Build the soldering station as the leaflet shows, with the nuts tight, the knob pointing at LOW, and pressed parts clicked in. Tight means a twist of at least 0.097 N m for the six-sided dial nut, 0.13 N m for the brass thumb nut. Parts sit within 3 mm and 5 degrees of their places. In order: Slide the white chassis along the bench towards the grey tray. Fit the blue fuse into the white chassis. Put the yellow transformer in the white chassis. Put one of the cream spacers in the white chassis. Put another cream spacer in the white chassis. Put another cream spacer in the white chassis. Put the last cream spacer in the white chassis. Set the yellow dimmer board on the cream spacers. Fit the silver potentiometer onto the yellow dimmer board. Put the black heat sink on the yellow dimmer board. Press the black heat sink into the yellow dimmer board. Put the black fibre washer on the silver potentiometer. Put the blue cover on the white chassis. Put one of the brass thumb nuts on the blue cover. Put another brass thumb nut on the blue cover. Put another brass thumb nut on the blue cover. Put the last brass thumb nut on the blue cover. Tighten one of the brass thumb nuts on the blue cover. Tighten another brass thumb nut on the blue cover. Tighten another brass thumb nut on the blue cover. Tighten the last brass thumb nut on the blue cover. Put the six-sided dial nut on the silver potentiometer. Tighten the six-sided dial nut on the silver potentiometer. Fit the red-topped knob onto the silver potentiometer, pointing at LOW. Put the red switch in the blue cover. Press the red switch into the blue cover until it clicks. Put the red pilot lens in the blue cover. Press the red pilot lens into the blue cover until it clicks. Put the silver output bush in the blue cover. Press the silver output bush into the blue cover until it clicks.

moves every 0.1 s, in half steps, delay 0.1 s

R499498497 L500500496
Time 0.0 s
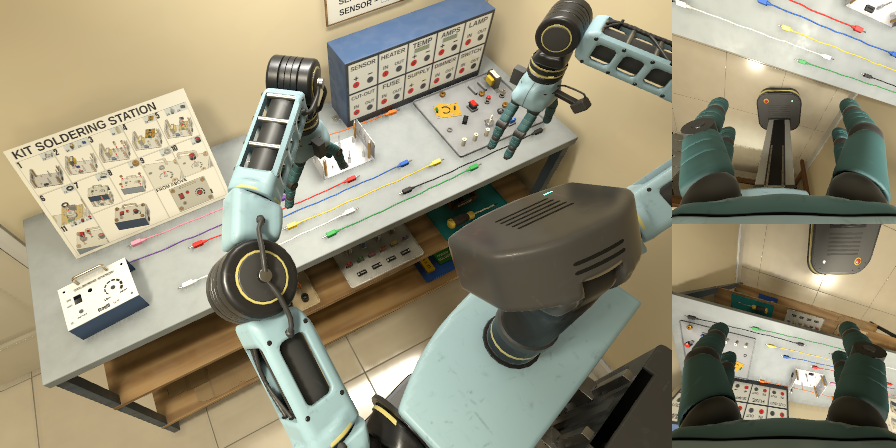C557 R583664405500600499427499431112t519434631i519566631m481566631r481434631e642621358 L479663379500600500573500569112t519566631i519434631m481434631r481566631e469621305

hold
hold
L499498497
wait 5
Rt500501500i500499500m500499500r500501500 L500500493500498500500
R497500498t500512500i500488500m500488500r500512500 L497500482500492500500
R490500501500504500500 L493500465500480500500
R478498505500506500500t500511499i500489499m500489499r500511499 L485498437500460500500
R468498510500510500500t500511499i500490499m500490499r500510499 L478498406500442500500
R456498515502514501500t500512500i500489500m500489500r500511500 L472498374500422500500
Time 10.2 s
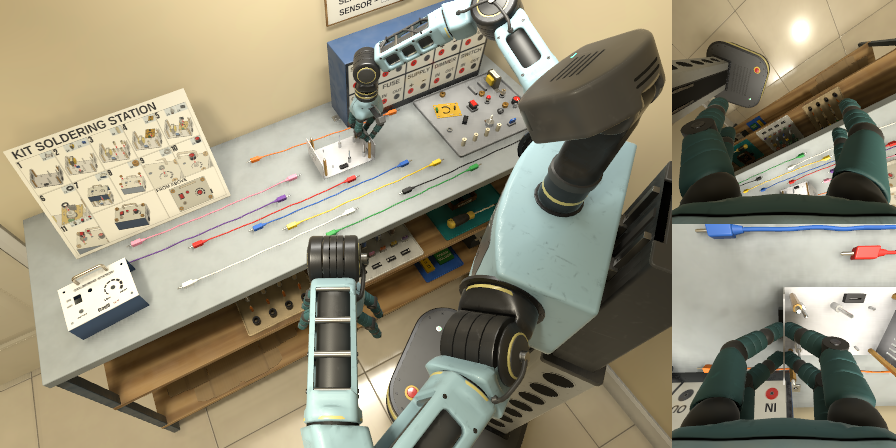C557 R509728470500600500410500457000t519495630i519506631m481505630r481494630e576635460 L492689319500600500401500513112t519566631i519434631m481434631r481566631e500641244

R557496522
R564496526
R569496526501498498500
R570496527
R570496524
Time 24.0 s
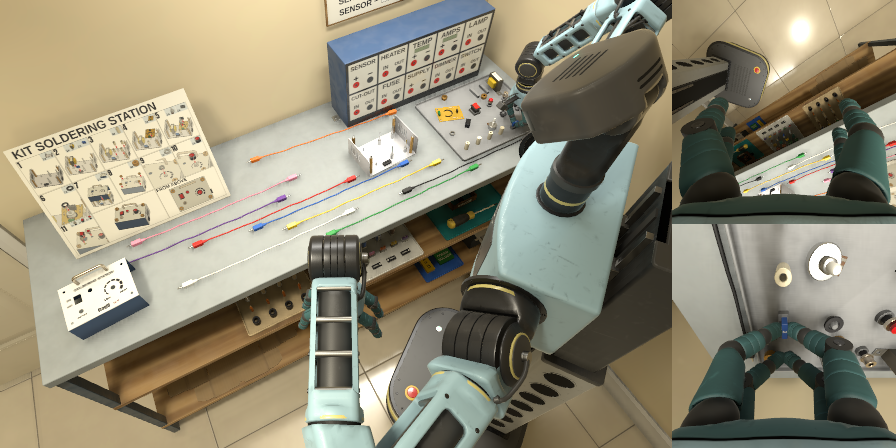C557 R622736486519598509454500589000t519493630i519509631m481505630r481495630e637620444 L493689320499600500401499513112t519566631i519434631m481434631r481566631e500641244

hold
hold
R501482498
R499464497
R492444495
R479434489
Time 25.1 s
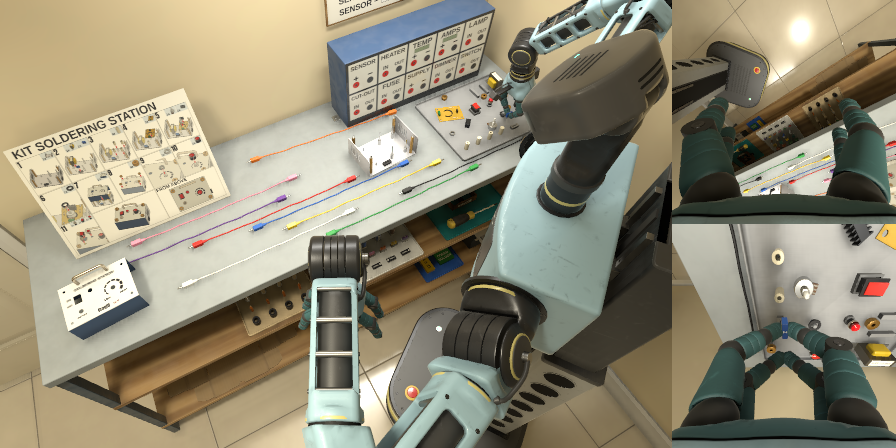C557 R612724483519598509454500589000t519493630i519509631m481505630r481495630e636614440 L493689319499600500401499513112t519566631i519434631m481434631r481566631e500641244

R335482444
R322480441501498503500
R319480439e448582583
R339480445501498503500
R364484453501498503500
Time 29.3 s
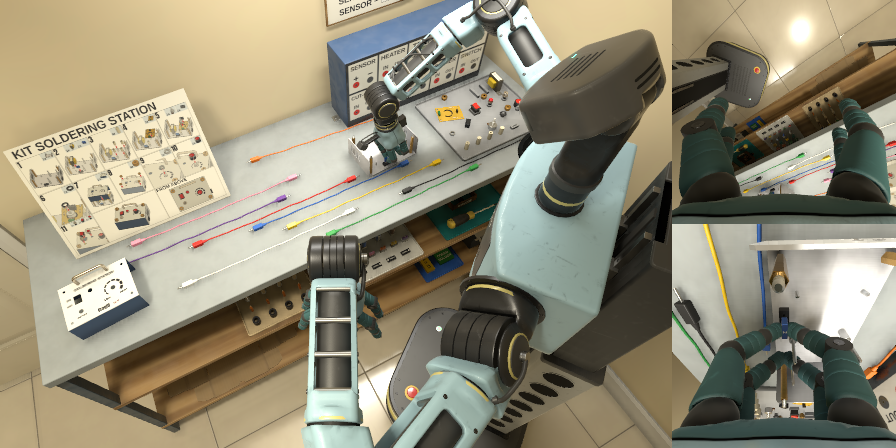C557 R527734455519598512449499586000t518493630i519508630m481505630r481495630e576633460 L493689319499600500401499513112t519566631i519434631m481434631r481566631e500641244

R504510498
R504514498
R504518498
R504520498
R506520499
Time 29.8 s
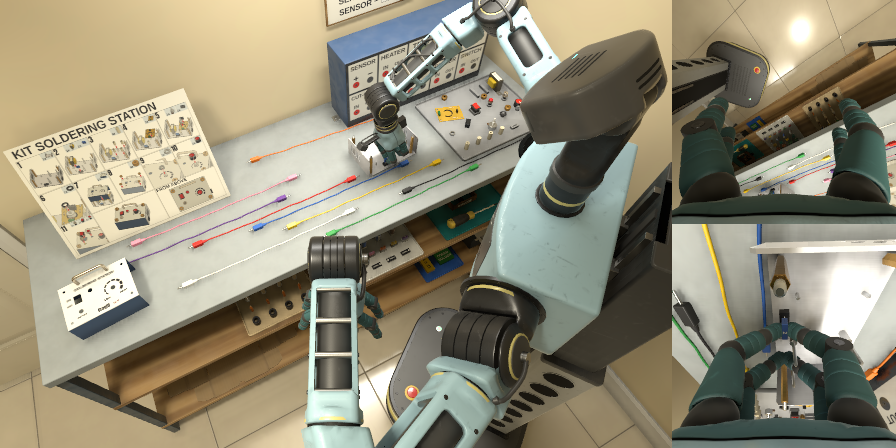C557 R527735455518598512450499586000t518494630i519508630m481504630r481496630e576633460 L493689319499600500401499513112t519566631i519434631m481434631r481566631e500641244

R506518499
R502500501500500500500t500531476i500455457
R503494499
hold
hold
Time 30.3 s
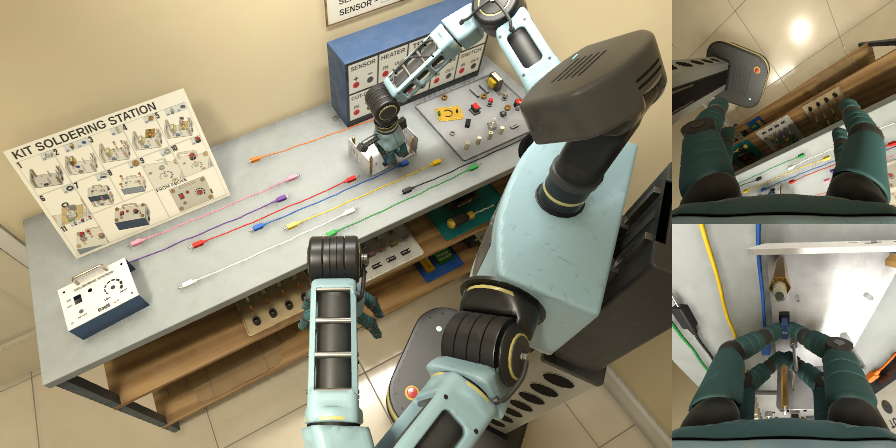C557 R527736455518598512450499586000t518494630i519508630m481504630r481496630e576633460 L493689319500600500401500513112t519566631i519434631m481434631r481566631e500641244

hold
hold
Rt500527482i500461468m500464469r500536469
R503498499501500498500t500511495i500482491m500484491r500516491
Rt500499500i500501500m500501500r500499500
Rt500497500i500503500m500503500r500497500
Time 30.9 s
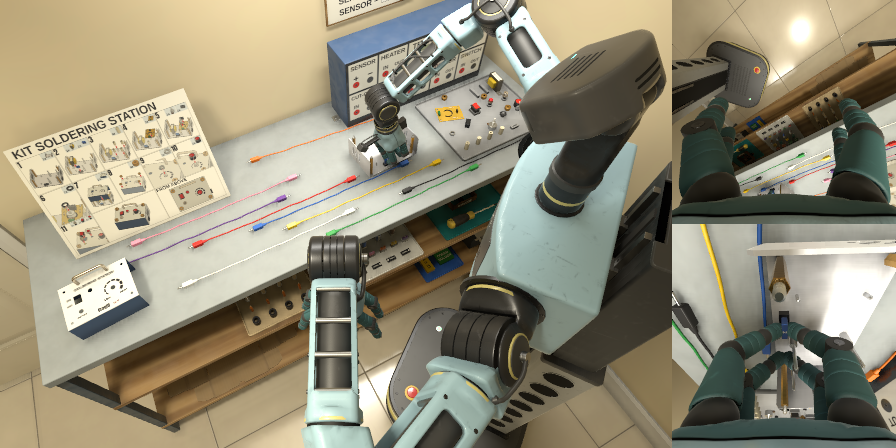C557 R528736455518598512449499586000t518493630i519509631m481505630r481495630e576633460 L493689319499600500401499513112t519566631i519434631m481434631r481566631e500641244

Rt500497500i500504500m500503500r500497500
hold
hold
Rt500499500m500504500r500496500
R501498498t500498501m500504501r500496501
R501482498t500498501m500504501r500496501
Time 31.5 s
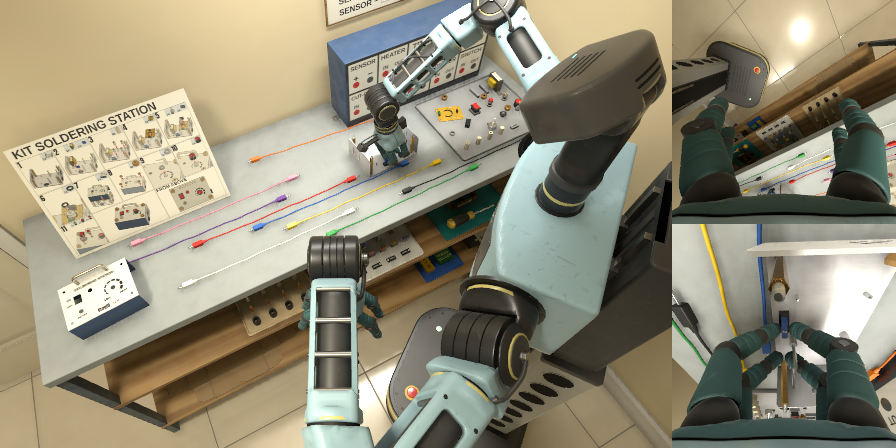C557 R528735455519597512449499586008t518489630i519513631m481509630r481491630e575633460 L493689319499600500401499513112t519566631i519434631m481434631r481566631e500641244

R503462499t500498501m500503501r500497501
R504436500
R508414503t500495500i500504500m500505500r500495500
R518410513t500484500i500516500m500516500r500484500
R534418526t500477500i500523500m500523500r500477500
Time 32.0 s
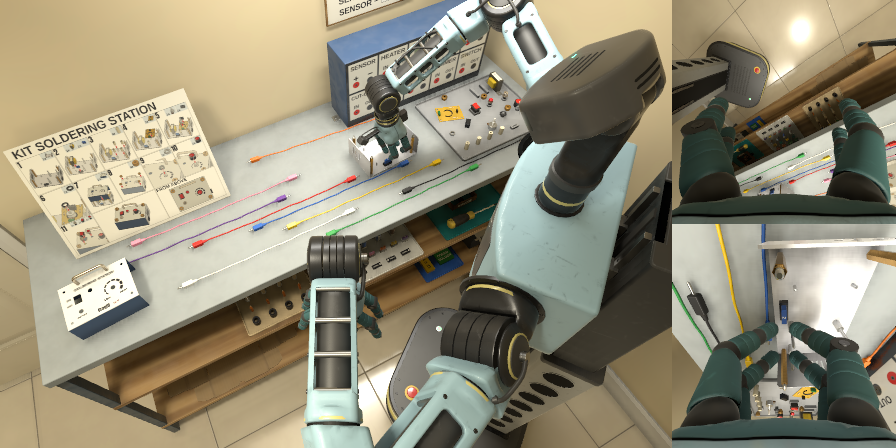C557 R528727455518597512449499586012t518486631i519514631m481514631r481486631e579629460 L493689319500600500401500513112t519566631i519434631m481434631r481566631e500641244

R554444545498502499500
R572468562498504499500
R592486576
R608496588501506498500
R614500592501506498500
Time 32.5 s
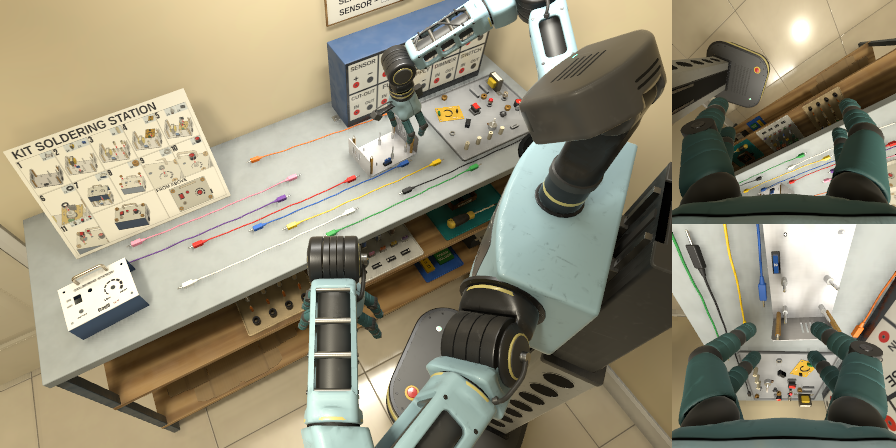C557 R538716464518598511451499587056t518463631i519536631m481536631r481464631e597628462 L493689319500600500401500513112t519566631i519434631m481434631r481566631e500641244

R616500593501506498500
R612502589e619584494
R605504582499502497500e588540484
R599506576499502497500e556480474
R605502582502504497500
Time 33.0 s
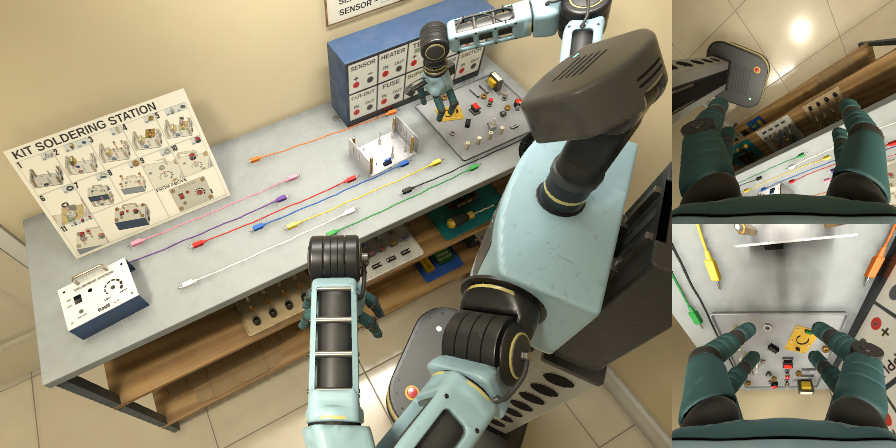C557 R560716483518598510454499589057t518463631i519537631m481537631r481463631e622641462 L493689320500600500401500513112t519566631i519434631m481434631r481566631e500641244

R622500595501506498500
R640496613501508498500
R649496621
R649496621501506498500
R641496614501506498500
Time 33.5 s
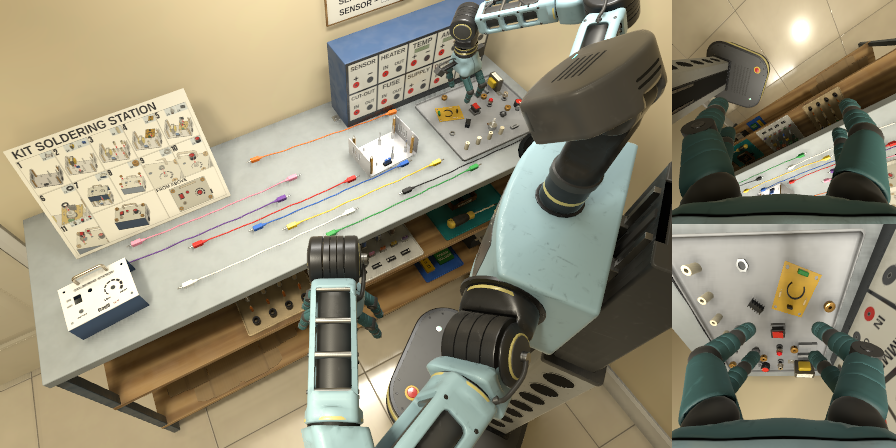C557 R583717502519598508456501590057t518463631i519537631m481537631r481463631e629631456 L493689319500600500401500513112t519566631i519434631m481434631r481566631e500641244

R632496606503506499500
R620496596504506498500
R604500583
R585514567502504497500
R567528551
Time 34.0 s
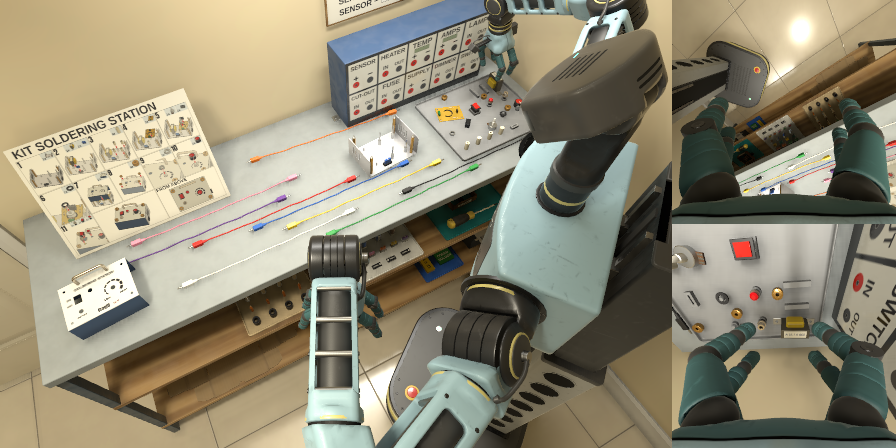C557 R607717522519598508460501592057t518463631i519537631m481537631r481463631e631634456 L493689320499600500401499513112t519566631i519434631m481434631r481566631e500641244

R545540533
R526540519
R514528508
hold
hold
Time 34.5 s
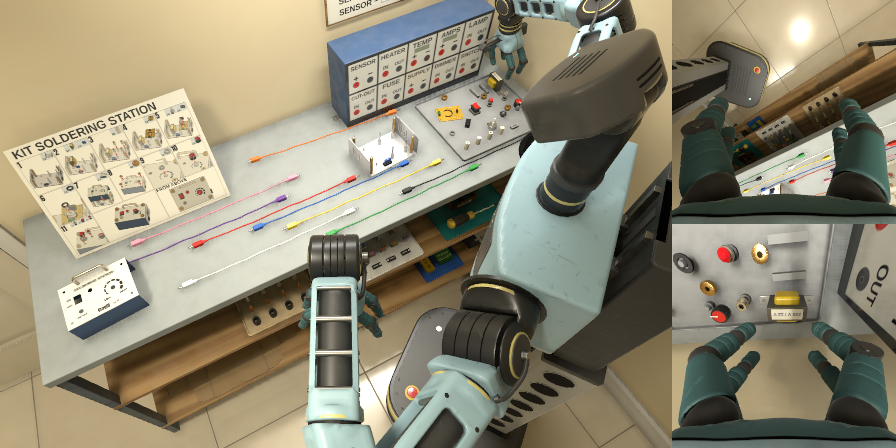C557 R616723530520598507461501592057t518463631i519537631m481537631r481463631e630641459 L493689320499600500401499513112t519566631i519434631m481434631r481566631e500641244

hold
hold
R497498498502500501500
R493502500501500503500
R494516499
R496532500
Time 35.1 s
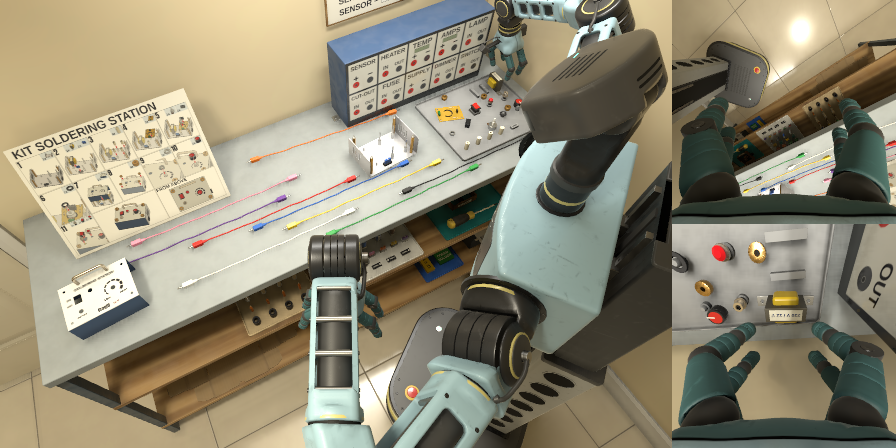C557 R616724530520598508461500592057t518463631i519537631m481537631r481463631e630641459 L493689320499600500401499513112t519566631i519434631m481434631r481566631e500641244

R498544499
R499548497
R501536498
hold
R502506497
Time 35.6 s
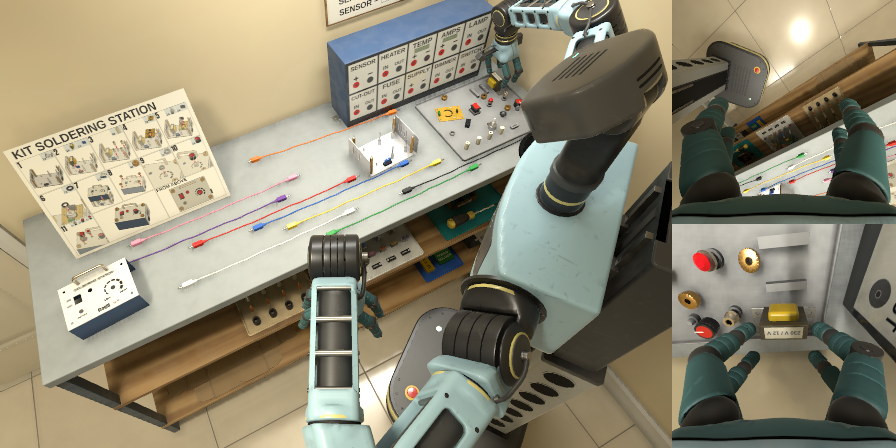C557 R615732530519598508461500592057t518463631i519537631m481537631r481463631e629646460 L493689320499600500401499513112t519566631i519434631m481434631r481566631e500641244

Rt500505500i500495500m500495500r500505500
hold
Rt500505500i500495500m500495500r500505500
Rt500505500i500495500m500495500r500505500
Rt500505500i500495500m500495500r500505500
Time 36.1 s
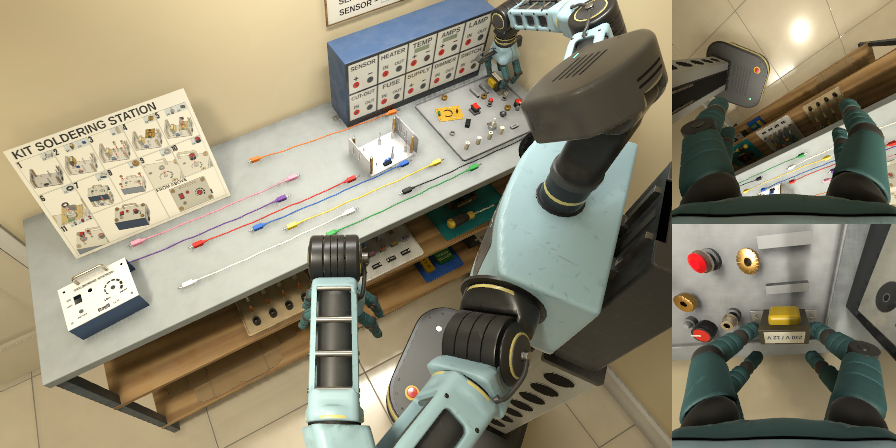C557 R615733530519598508461500592049t518468631i519533631m481533631r481467631e629647460 L493689320499600500401499513112t519566631i519434631m481434631r481566631e500641244

Rt500505500i500500501m500495500r500505500
Rt500500499i500501500m500495500r500505500
Rm500495500r500505500
Rm500495500r500505500
Rm500495500r500505500
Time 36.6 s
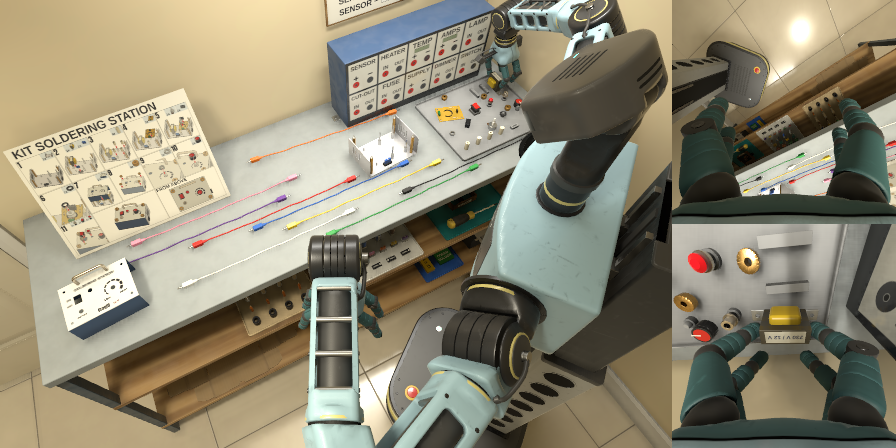C557 R616733530519598508461500592047t518470631i519533631m481526631r481474631e629646460 L493689320499600500401499513112t519566631i519434631m481434631r481566631e500641244

Rm500495500r500505500
Rm500495500r500505500
Rm500495500r500505500
Rm500495500r500505500
Rm500495500r500505500
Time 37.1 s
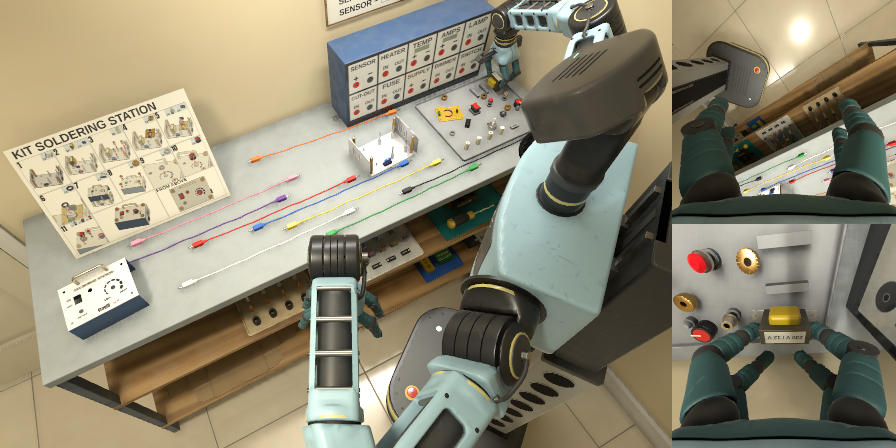C557 R615733530519598508461500592047t518469631i519533631m481519631r481481631e629647460 L493689320499600500401499513112t519566631i519434631m481434631r481566631e500641244

Rm500495500r500505500
Rm500495500r500505500
Rm500495500r500505500
Rm500495500r500505500
Rm500495500r500505500
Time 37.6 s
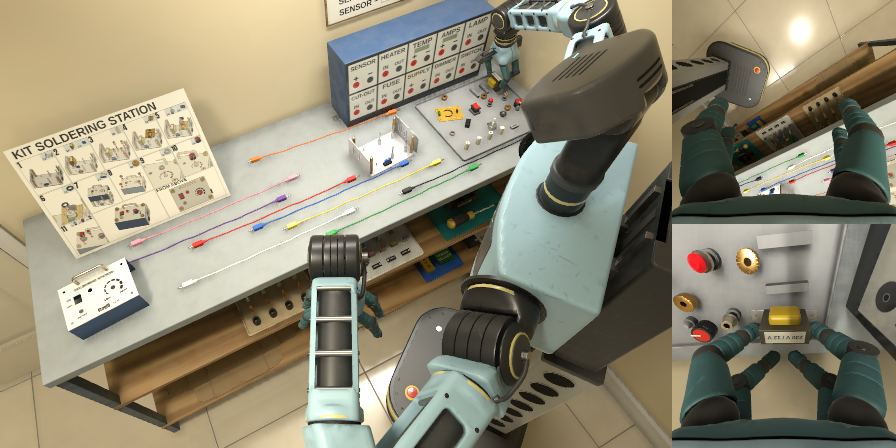C557 R615733530519598508461500592047t518469631i519533631m481512631r481488631e629647460 L493689320499600500401499513112t519566631i519434631m481434631r481566631e500641244

Rm500495500r500505500
Ri500498499m500499499r500501499
Rt500509499i500485497m500488494r500512494
Rt500518495i500473492m500477486r500523486
Rt500522493i500466488m500472481r500528481
hold
Rt500521494m500473482r500527482
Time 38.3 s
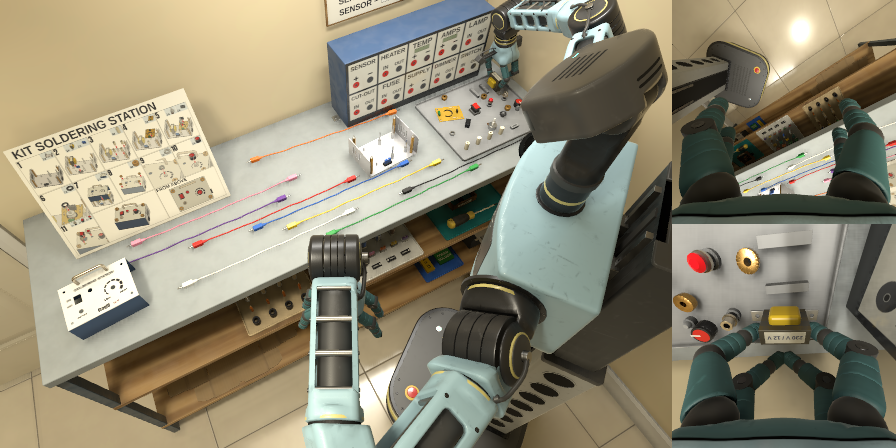C557 R616733530519598508461500592041t518472630i519530631m481505630r481495630e629647460 L493689320499600500401499513112t519566631i519434631m481434631r481566631e500641244

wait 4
R499496497
R499494497
hold
hold
R499478497
R500456496
R500424496
R499400494
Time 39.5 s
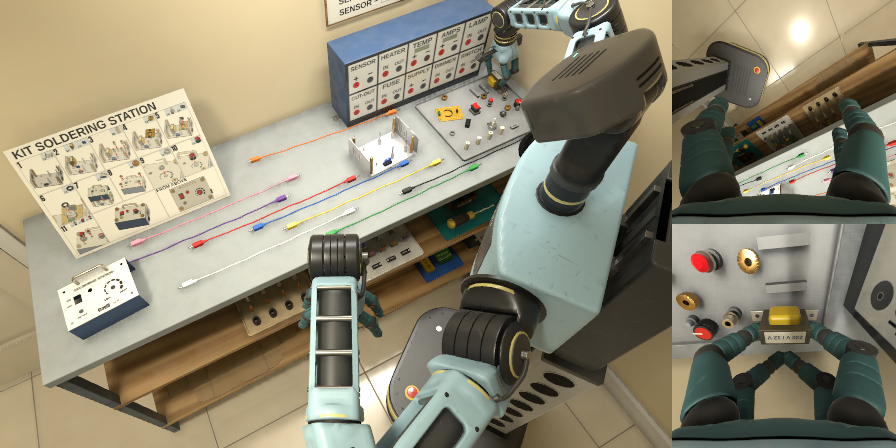C557 R615731530519598508461500592041t518472630i519530631m481505630r481495630e629645460 L493689320499600500401499513112t519566631i519434631m481434631r481566631e500641244

R487390487e507440481
R473394479
R452420463500498500500
R432448451
R413474436500496500500
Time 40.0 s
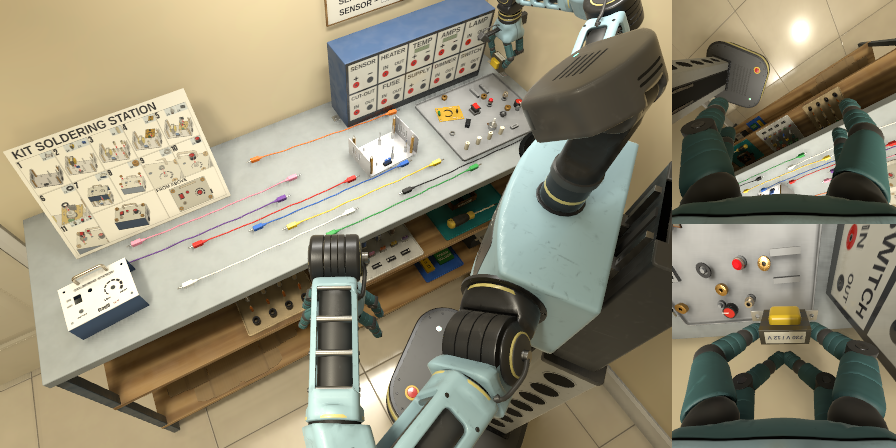C557 R612712528519598509461500592041t518472630i519530631m481505630r481495630e631634456 L493689320499600500401499513112t519566631i519434631m481434631r481566631e500641244

R397486427
R381494414499496502500
R369496407499496502500e481496507
R359498398499494502500
R350498393499494502500
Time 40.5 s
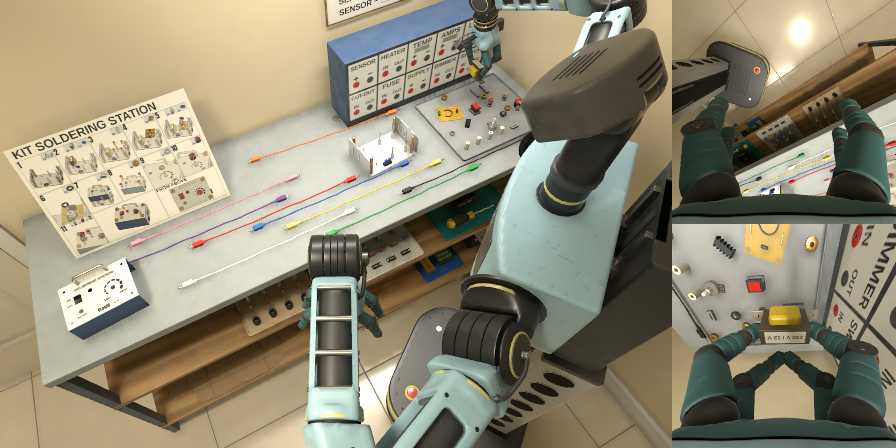C557 R591709514519598509458500591041t518472630i519530631m481505630r481495630e630630455 L493689320499600500401499513112t519566631i519434631m481434631r481566631e500641244

R348498392499494502500
R350496393499494502500e442546540
R351494395501496503500e414506532
R349496394501496503500e382462519
R347500390498494503500e362444506
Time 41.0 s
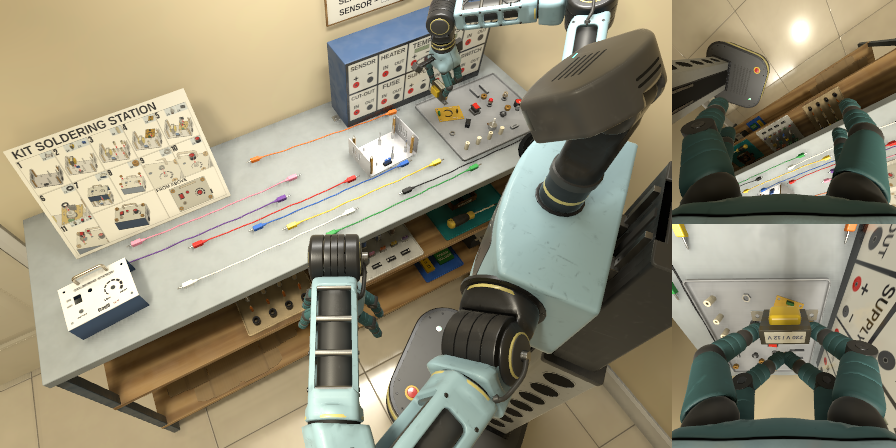C557 R562709494520597511455500589041t518472630i519530631m481505630r481495630e620635461 L493689320499600500401499513112t519566631i519434631m481434631r481566631e500641244

R346502388
R356502391495494504500
R365504399497494505500
R382510410497494505500
R398522422
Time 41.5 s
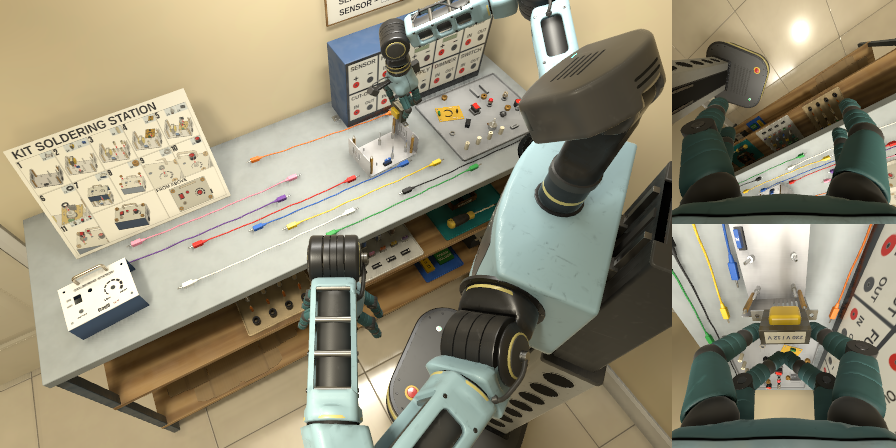C557 R533709474520597511452500588041t518472630i519530631m481505630r481495630e592625461 L492689320499600500401499513112t519566631i519434631m481434631r481566631e500641244

R419544438498496503500
R435566453
R458572469e443548500
R477568484e465548507
R491548492
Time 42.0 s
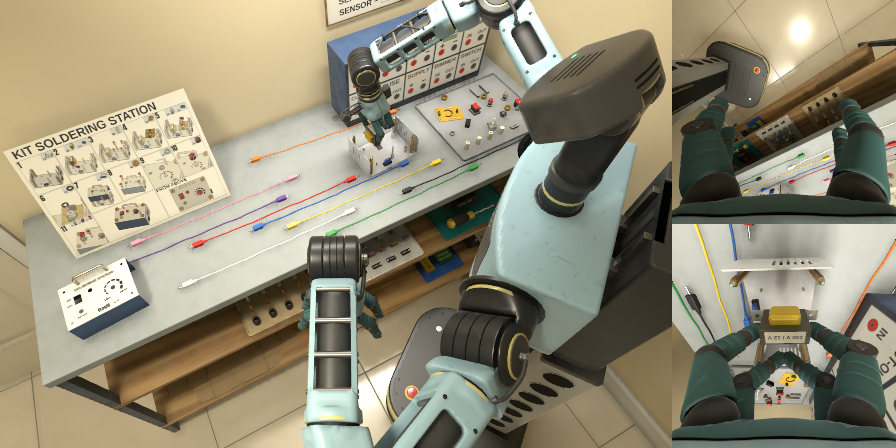C557 R516718462519597511449500586041t518472630i519530631m481505630r481495630e574628457 L492689319499600500401499513112t519566631i519434631m481434631r481566631e500641244

hold
R501508498499500502500
hold
hold
hold
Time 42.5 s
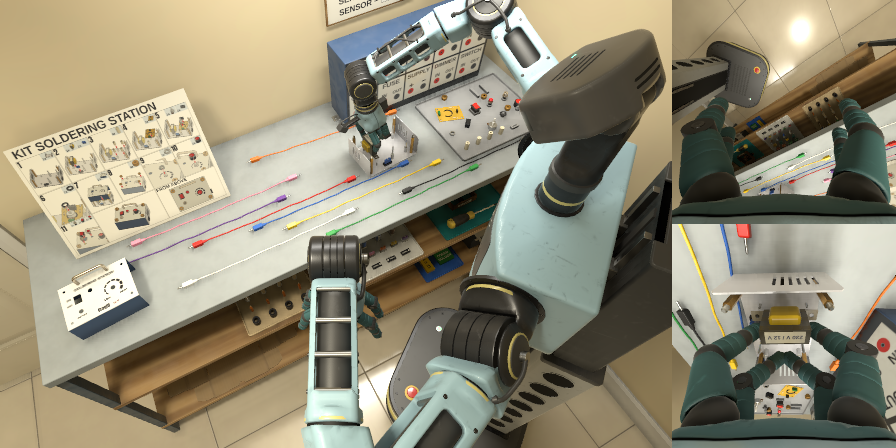C557 R515724461518598511449500586041t518472630i519530631m481505630r481495630e572632458 L493689319499600500401499513112t519566631i519434631m481434631r481566631e500641244

hold
hold
R503498502
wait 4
R501498498
R502502497
R502508497
